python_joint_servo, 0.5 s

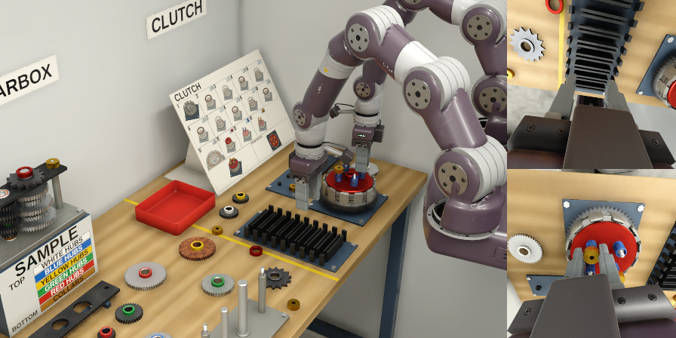R joints 8 20 40 106 0 14 166, 368 -233 116, 0 0 -100, -9 100 0, 24. L joints -25 38 18 96 0 28 17, 427 14 135, -1 0 -100, -14 -99 0, 45. Torso joints 852. Base. Camera -35 1343 1019, 36 -79 -50, -91 -41 0
right.servo_j([0.142, 0.351, 0.697, 1.846, -0.001, 0.247, 2.905])
right.gripper.move(0.024)
left.servo_j([-0.443, 0.661, 0.310, 1.681, 0.007, 0.496, 0.299])
left.gripper.move(0.045)
torso.move(0.852)
base.move(0.000, 0.000, 0.000)

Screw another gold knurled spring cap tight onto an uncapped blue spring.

right.servo_j([0.143, 0.352, 0.696, 1.846, 0.000, 0.248, 2.903])
right.gripper.move(0.039)
